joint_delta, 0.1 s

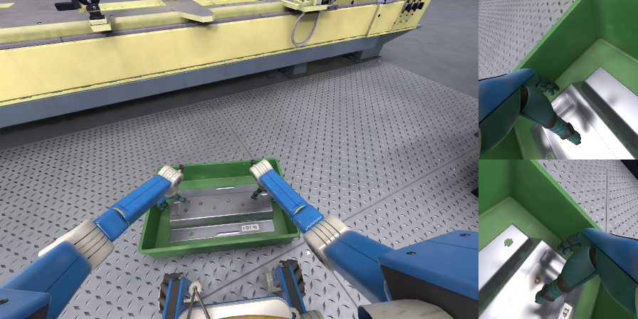R joints 30 8 -22 55 4 -87 115, 572 -169 70, 1 34 -94, -2 -94 -34, 92, tips 15 -6 124, 21 100 125, 4 101 125. L joints 37 25 -47 55 32 -79 121, 580 229 67, 0 -34 -94, -2 -94 34, 91, tips 15 6 124, 21 -100 126, 4 -100 125. Torso joints 51. Base. Head -6 48. Camera 131 -8 842, 66 -7 -74, -10 -99 0

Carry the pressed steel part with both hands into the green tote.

R491511499560500451500500t500500500i500500500m500500500 L497522508561500454514501t500500500i500500500m500500500 B500500500
